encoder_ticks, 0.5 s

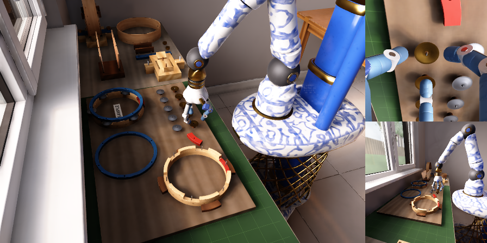R joints -6 13 -15 134 6 34 13, 375 -47 73, 0 0 -100, 89 -45 0, 50, tips 0 -33 147, 29 16 147, -28 16 147. Torso joints 444. Base. Camera 667 697 758, -23 -71 -67, -95 30 1
1981,2197,1874,3570,2115,2432,2193,50,0,-33,147,29,16,147,-28,16,147,444,0,0,2048

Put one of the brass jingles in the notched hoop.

1998,2248,1890,3581,2145,2371,2163,47,0,-32,147,27,16,147,-27,16,147,444,0,0,2048
